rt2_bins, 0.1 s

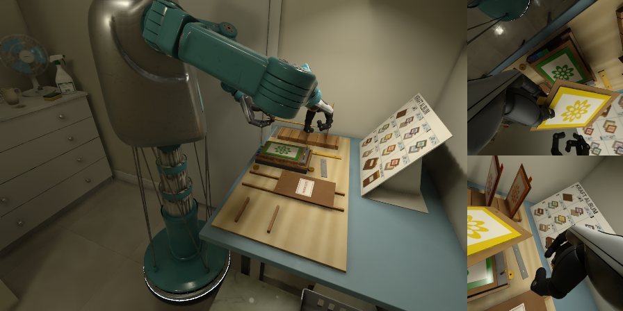R 494 -252 182, 0 0 -100, 100 -1 0, 13, tips 17 27 107, 18 67 108, 6 44 74. L 397 -97 188, 74 -67 -9, 34 24 91, 0, tips 15 -41 123, 21 -53 125, 3 -54 125. Base. Camera -18 -857 540, 27 81 -52, 95 -32 -1

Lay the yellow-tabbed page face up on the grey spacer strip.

0 128 128 128 128 128 128 219 128 128 128 128 128 128 128 128 128 129 130 120 139 119 112 255 128 128 128 128 128 128 128 128 128 128 128 128
